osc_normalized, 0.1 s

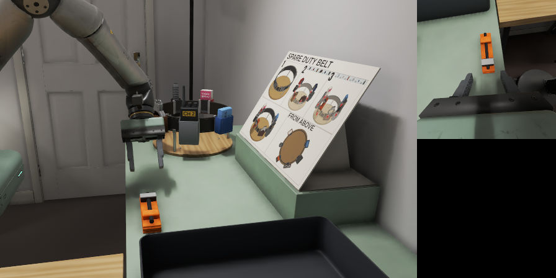R 488 -52 86, 3 -62 -78, -100 1 -4, 62. Camera 448 -888 434, 22 92 -32, 97 -23 2

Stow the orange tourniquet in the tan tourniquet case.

[-0.005, -0.030, -0.031, -0.024, 0.015, 0.007, -0.12]
